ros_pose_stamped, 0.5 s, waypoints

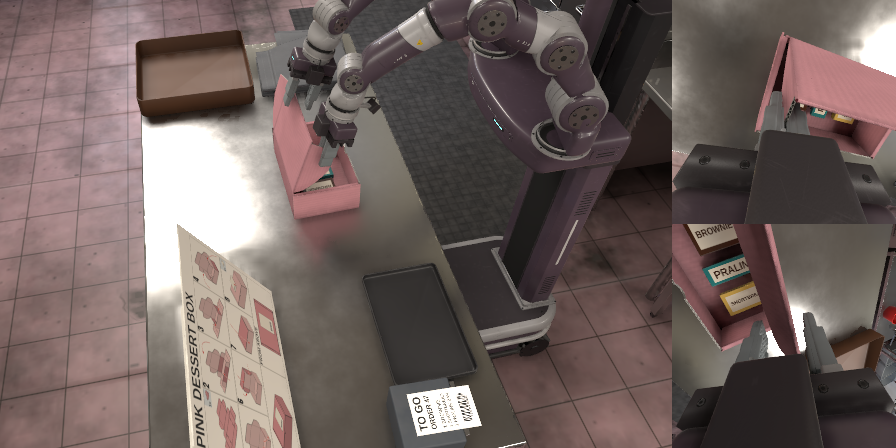R 608 -54 213, 35 -2 -94, 93 -2 35, 42. L 579 97 163, 27 0 -96, 16 -99 5, 6. Base. Camera 791 1061 1086, -16 -63 -76, -97 23 1
right_pose: {position: {x: 0.6076, y: -0.0543, z: 0.2132}, orientation: {x: 0.705, y: 0.686, z: 0.123, w: 0.131}}
right_gripper: {position: 0.0416}
left_pose: {position: {x: 0.5795, y: 0.0972, z: 0.1635}, orientation: {x: 0.987, y: 0.082, z: 0.136, w: 0.012}}
left_gripper: {position: 0.0065}
base: {forward: 0.0000, left: 0.0000, turn_left: 0.000}

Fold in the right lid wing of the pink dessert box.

right_pose: {position: {x: 0.5932, y: -0.0918, z: 0.2511}, orientation: {x: 0.702, y: 0.688, z: 0.128, w: 0.135}}
right_gripper: {position: 0.0486}
left_pose: {position: {x: 0.5800, y: 0.0969, z: 0.1657}, orientation: {x: 0.988, y: 0.083, z: 0.131, w: 0.012}}
left_gripper: {position: 0.0047}
base: {forward: 0.0001, left: -0.0001, turn_left: 0.000}
